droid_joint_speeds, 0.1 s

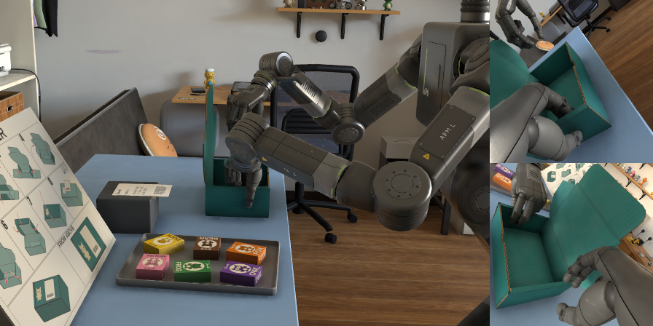R joints 38 28 -21 106 58 -82 -15, 499 -152 984, 13 16 -98, 61 76 21, 29, tips 15 25 124, 24 68 126, 6 69 125, -10 40 66, -21 39 59. L joints 42 31 -36 87 85 -77 -56, 478 93 900, 4 -16 -99, -7 98 -16, 4, tips 16 -38 123, 22 -56 124, 7 -58 124, -11 -44 56, -22 -42 51. Torso joints 325. Base. Camera 456 1342 1341, 2 -96 -27, -100 -3 3

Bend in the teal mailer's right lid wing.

[0.02, 0.08, 0.33, -0.66, 0.85, 0.19, -1.10, 0.67, 0.000, 0.000, 0.000, 0.000, 0.000, 0.000, 0.000, 0.000, 0.000, 0.000, 0.000, 0.000, 0.000, 0.000, 0.000, 0.00, 0.00, 0.00, 0.00, 0.00, 0.00, 0.00, 1.00, 0.000, 0.000, 0.000, 0.000, 0.000, 0.000, 0.000, 0.000, 0.000, 0.000, 0.000, 0.000, 0.000, 0.000, 0.000, 0.000, 0.000, 0.000, 0.00]
